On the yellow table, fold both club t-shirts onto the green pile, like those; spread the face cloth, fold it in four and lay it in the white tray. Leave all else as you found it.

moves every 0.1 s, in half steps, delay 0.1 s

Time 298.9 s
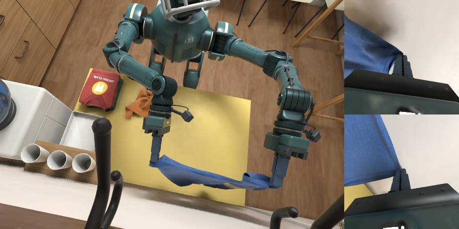C571 R494644263488537408474409467002e456656364 L573624247481534408493406466002e609649353

hold
hold
hold
hold
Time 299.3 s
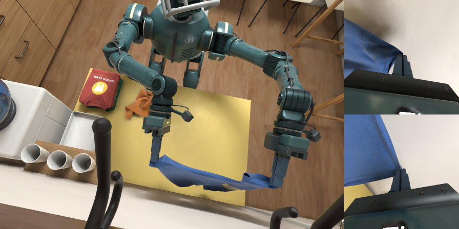C571 R494644263488537408474409467002e456656364 L573624247481534408493406466002e609649353

hold
hold
hold
hold
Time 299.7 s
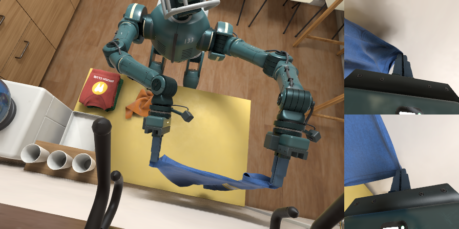C571 R494644263488537408474409467002e456656364 L573624247481534408493406466002e609649353

hold
hold
hold
hold
B498500500
